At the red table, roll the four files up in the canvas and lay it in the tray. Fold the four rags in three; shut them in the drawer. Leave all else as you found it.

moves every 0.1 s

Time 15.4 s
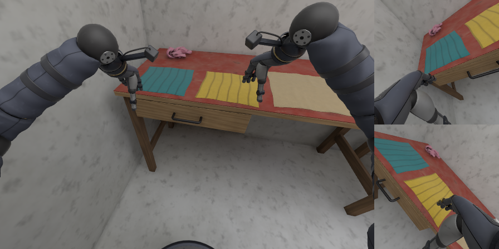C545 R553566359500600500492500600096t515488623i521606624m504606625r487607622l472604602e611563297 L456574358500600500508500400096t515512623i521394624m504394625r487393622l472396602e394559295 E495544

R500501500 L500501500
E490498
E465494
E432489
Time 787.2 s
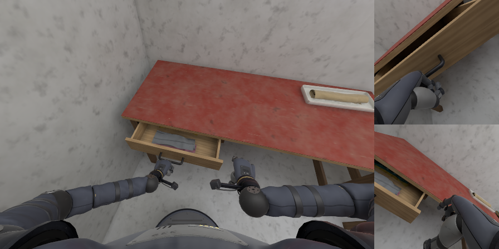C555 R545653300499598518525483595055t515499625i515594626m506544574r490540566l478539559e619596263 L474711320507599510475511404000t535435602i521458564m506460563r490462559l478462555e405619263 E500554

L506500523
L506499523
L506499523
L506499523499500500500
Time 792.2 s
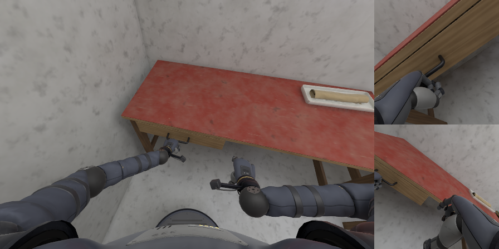C555 R545654300499598518525483595055t515499625i515594626m506544574r490540566l478539559e619596262 L482711352508599513476515404000t535435602i521458564m506459565r490462559l478462555e425618280 E500554

Lm499499502
hold
L502501503m500499501
hold
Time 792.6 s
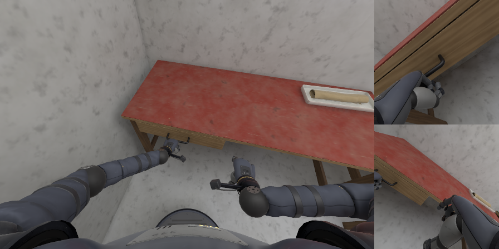C555 R545654300499598518525483595055t515499625i515594626m506544574r490540566l478539559e619596263 L482711352508599513476514404000t535435602i521458564m505459565r490462559l478462555e425618280 E500554

L501500499m500499501
L499499495m500499501
L496497488
L493496480498501500500m500501498
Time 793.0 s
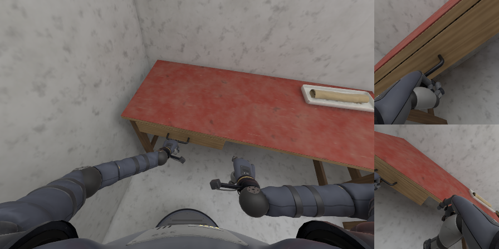C555 R545654300499598518525483595055t515499625i515594626m506544574r490540566l478539559e619596262 L481710348508599511475513404000t535435602i521458564m505458566r490462559l478462555e421618279 E500554

L490494473
L488491470
L487486471e468494486
L485481473e467490488
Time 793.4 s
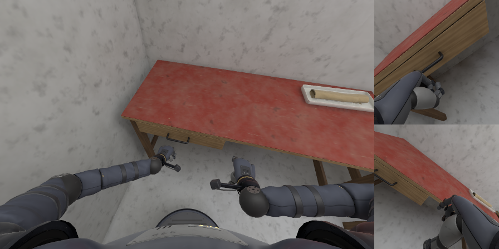C555 R545653300499598518525483595055t515499625i515594626m506544574r490540566l478539559e619596262 L476704336508599511475512404000t535435602i521458564m505459564r490462559l478462555e409616273 E500554

L483477476500501500500e467487487
L482474480501501500500e468485488
L482472483501500499500e469483490
L482472484
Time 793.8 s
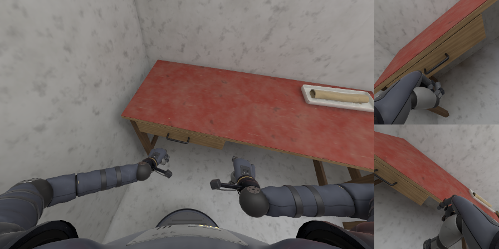C555 R545653300499598518525483595055t515499625i515594626m506544574r490540566l478539559e619596262 L468692327509599512475514404000t535435602i521458564m505459564r490462559l478462555e395610268 E500554

L481471485501500500500
L481471486
L482471486
L482470486500500499500
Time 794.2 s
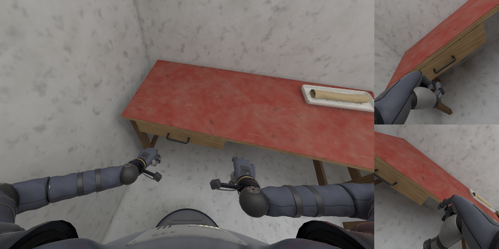C555 R545653300499598518525483595055t515499625i515594626m506544574r490540566l478539559e619596262 L460678321509599513475515404000t535435602i521458564m505459564r490462559l478462555e383601262 E500554

L482470488
L481470490501500500500e478472492
L482470492
L483471494
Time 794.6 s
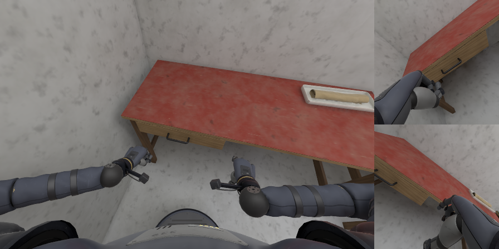C555 R545653300499598518525483595055t515499625i515594626m506544574r490540566l478539559e619596262 L452664316509599514475516405000t535435602i521458564m505459564r490462559l478462555e373590258 E500554

L485475495
L488480495
L491486497
L494491499
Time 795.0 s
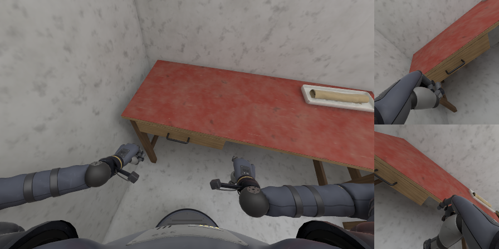C555 R545653300499598518525483595055t515499625i515594626m506544574r490540566l478539559e619596262 L447656315509599514475516405000t535435602i521458564m505459564r490462559l478462555e368581254 E500554

L497496499
hold
L500501500
hold
L500501500
Lt499504505i500504509m500501503r500500501
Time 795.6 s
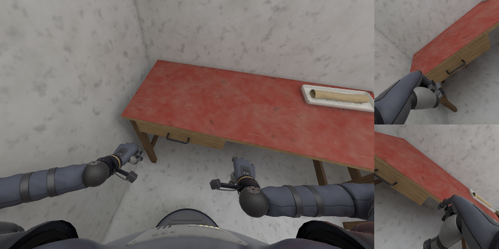C555 R545653300499598518525483595055t515499625i515594626m506544574r490540566l478539559e619596262 L446655314509599514475516405000t535435602i521459564m505460564r490462559l478462555e368580254 E500554

Lt498520516i500501537m500501520r500504510l500501502
Lt489549524i501474558m499478551r499495540l502504523
Lt488561517i501438552m499446556r497461561l498484548
Lt483554505i501437526m499436538r498435550l493445548
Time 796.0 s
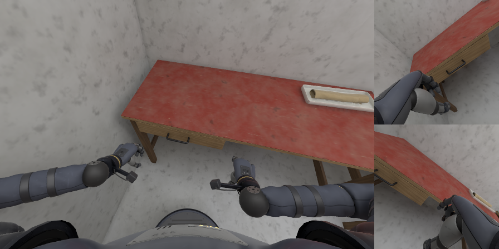C555 R545653300499598518525483595055t515499625i515594626m506544574r490540566l478539559e619596262 L446655314509599514475516405050t525488628i522420628m504428622r489446613l477460593e368580254 E500554

Lt488534497i500459501m499454512r499441523l491436526
Li499485496m500478500l496450500
Lt497506498r500486498l500482495
Li500498499r500491499l501491496
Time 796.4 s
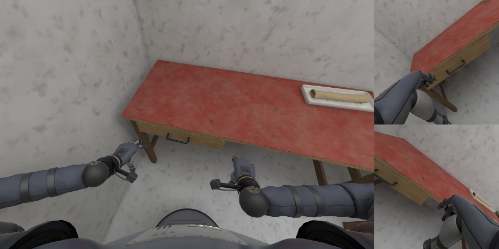C555 R545653300499598518525483595055t515499625i515594626m506544574r490540566l478539559e619596262 L446655314509599514475516405096t515511623i521394624m504394625r488397622l472400605e368580254 E500554

hold
Ll500496498
hold
hold
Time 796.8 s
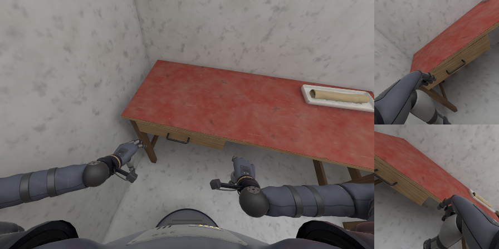C555 R545653300499598518525483595055t515499625i515594626m506544574r490540566l478539559e619596262 L446655314509599514475516405096t515512623i521394624m504394625r488393622l472396602e368580254 E500554

hold
hold
hold
hold
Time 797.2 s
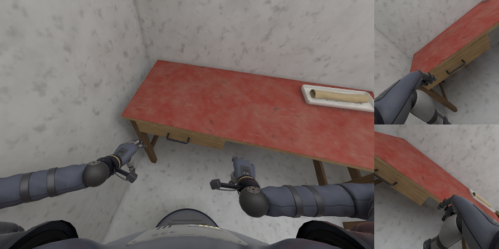C555 R545653300499598518525483595055t515499625i515594626m506544574r490540566l478539559e619596262 L446655314509599514475516405096t515512623i521394624m504394625r488393622l472395602e368580254 E500554

hold
hold
hold
hold
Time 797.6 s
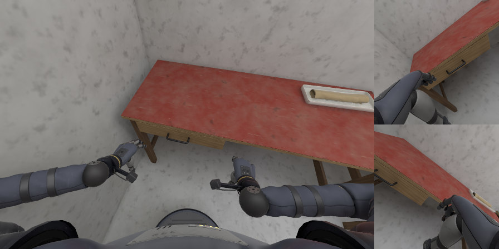C555 R545653300499598518525483595055t515499625i515594626m506544574r490540566l478539559e619596262 L446655314509599514475516405096t515512623i521394624m504394625r488393622l472395602e368580254 E500554

done
